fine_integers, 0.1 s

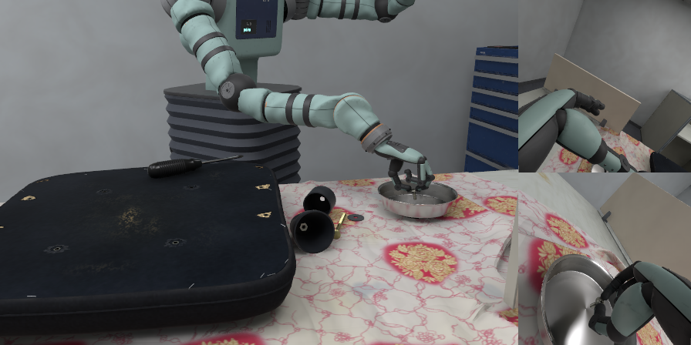R 673 -236 39, 22 0 -97, 97 1 22, 2, tips 15 28 90, 15 48 92, 5 37 55. L 575 74 477, -12 -95 -30, -99 12 2, 81, tips 13 10 103, 18 -89 104, 3 -89 105. Camera 983 -1083 354, -61 73 -29, 77 63 -4
67347,-23605,3945,20882,21110,2353,234,1473,2763,9039,1530,4806,9174,535,3708,5509,57536,7378,47723,13300,-14792,9529,8060,1270,1025,10334,1784,-8896,10429,340,-8945,10527

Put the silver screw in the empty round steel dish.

67335,-23582,2659,20884,21113,2362,0,1497,3154,8898,1577,4425,8958,532,3710,5502,57576,7395,47648,13309,-14791,9515,8060,1268,1025,10334,1784,-8896,10429,340,-8945,10527
